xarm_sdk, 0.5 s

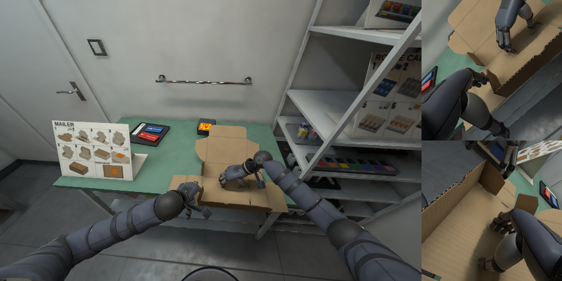R 503 -63 817, 0 0 -100, 0 100 0, 63, tips 15 7 124, 21 86 125, 4 85 125, -13 86 122, -28 88 109. L 391 100 860, 1 0 -100, -98 19 -1, 96, tips 15 12 123, 20 -105 124, 4 -106 125, -12 -106 122, -28 -104 102. Base. Head 5 42. Camera 132 7 1441, 74 6 -67, 9 -100 0
right.set_servo_cartesian([503.4, -63.4, 816.6, 179.7, 0.3, 179.8])
right.set_gripper_position(562)
right.move_thumb(15.2, 6.7, 123.9)
right.move_index(20.5, 85.7, 124.9)
right.move_middle(4.1, 84.7, 124.6)
right.move_ring(-12.5, 86.3, 122.0)
right.move_little(-27.6, 88.4, 109.1)
left.set_servo_cartesian([391.5, 100.4, 859.6, -179.5, -0.2, -100.8])
left.set_gripper_position(850)
left.move_thumb(15.3, 11.7, 123.1)
left.move_index(20.5, -105.3, 124.3)
left.move_middle(4.0, -106.4, 125.5)
left.move_ring(-12.1, -106.5, 121.8)
left.move_little(-28.2, -104.1, 101.9)
base.move(0.0, 0.0, 0.0)
head.move(4.9, 41.8)

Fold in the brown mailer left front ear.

right.set_servo_cartesian([501.7, -65.4, 803.9, 180.0, -0.1, 179.8])
right.set_gripper_position(539)
right.move_thumb(15.3, 9.4, 124.2)
right.move_index(20.6, 85.6, 125.1)
right.move_middle(4.2, 85.5, 125.0)
right.move_ring(-12.5, 86.5, 122.0)
right.move_little(-27.6, 88.1, 108.8)
left.set_servo_cartesian([362.6, 53.4, 850.0, -180.0, 0.1, -100.6])
left.move_thumb(16.1, 12.1, 122.9)
left.move_index(21.5, -107.1, 123.8)
left.move_middle(3.9, -106.2, 125.3)
left.move_ring(-12.9, -107.2, 121.3)
left.move_little(-28.2, -104.7, 102.2)
base.move(0.1, 0.0, 0.0)
